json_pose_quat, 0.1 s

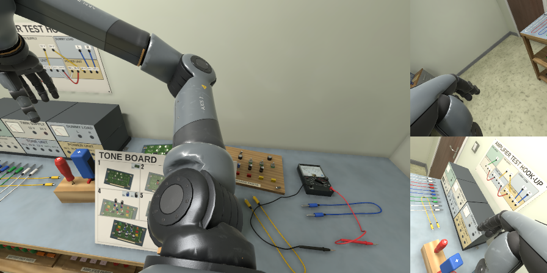R 503 -423 420, 1 0 -100, 64 -77 1, 96, tips 17 -13 122, 29 106 123, 6 107 125, -18 107 121. L 556 242 384, 0 0 -100, -100 0 0, 96, tips 17 13 122, 29 -106 123, 6 -107 125, -18 -107 121. Base. Head -83 35. Camera 61 -87 608, 10 -81 -58, -99 -12 0
{"right": {"position": [0.503, -0.423, 0.420], "rotation": [0.003, 0.940, 0.340, 0.003], "gripper": 0.096, "thumb": [0.017, -0.013, 0.122], "index": [0.029, 0.106, 0.123], "middle": [0.006, 0.107, 0.125], "ring": [-0.018, 0.107, 0.121]}, "left": {"position": [0.556, 0.242, 0.384], "rotation": [0.000, 0.707, -0.707, 0.000], "gripper": 0.096, "thumb": [0.017, 0.013, 0.122], "index": [0.029, -0.106, 0.123], "middle": [0.006, -0.107, 0.125], "ring": [-0.018, -0.107, 0.121]}, "base": [0.000, 0.000, 0.000], "head": [-1.449, 0.619]}

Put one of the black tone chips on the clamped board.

{"right": {"position": [0.505, -0.428, 0.420], "rotation": [0.003, 0.943, 0.332, 0.003]}, "head": [-1.447, 0.619]}
